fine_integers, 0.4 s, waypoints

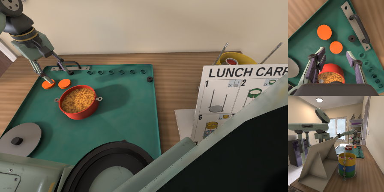R 720 61 79, 0 0 -100, 38 -92 0, 62. Base. Head -33 55. Camera 217 -39 437, 48 -31 -82, -54 -84 0
72008,6138,7938,30803,6126,3,6243,0,0,0,-5758,9582

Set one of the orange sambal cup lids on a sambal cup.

72015,6043,2334,30802,6123,3,6244,-5,4,-1,-5756,9581
